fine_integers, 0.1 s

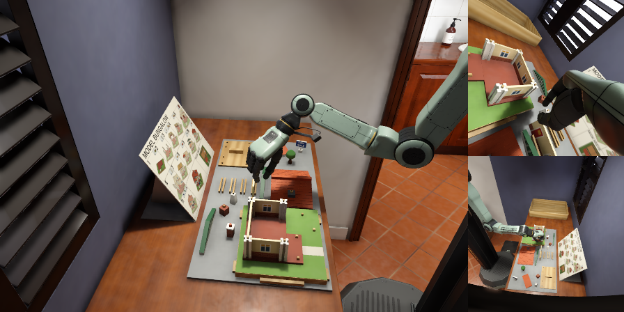R 615 82 139, 14 4 -99, 60 79 12, 7, tips 19 37 149, 21 75 150, 8 53 90, -13 49 80. Base. Camera 419 915 809, 27 -78 -57, -95 -32 -1
61463,8180,13918,9775,28528,1232,732,1921,3742,14864,2124,7501,15040,789,5267,8958,-1335,4853,7964,0,0,0

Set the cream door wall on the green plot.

62302,6586,13604,12050,27795,1115,724,1900,3719,14867,2117,7489,15039,769,5276,8914,-1335,4852,7976,12,-1,-1
